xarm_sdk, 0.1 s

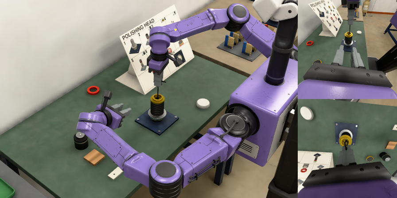R 482 77 217, 0 0 -100, -24 97 0, 3. L 471 303 228, 11 -92 -38, -99 -5 -15, 25. Base. Camera -302 1155 1215, 47 -61 -63, -79 -62 1
right.set_servo_cartesian([482.2, 77.3, 217.2, 179.9, 0.0, -166.0])
right.set_gripper_position(30)
left.set_servo_cartesian([471.2, 303.1, 228.1, -158.0, -65.8, -107.1])
left.set_gripper_position(228)
base.move(0.0, 0.0, 0.0)

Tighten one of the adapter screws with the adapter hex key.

right.set_servo_cartesian([480.8, 76.3, 215.5, 179.9, 0.0, -166.0])
right.set_gripper_position(3)
base.move(0.2, 0.0, 0.0)
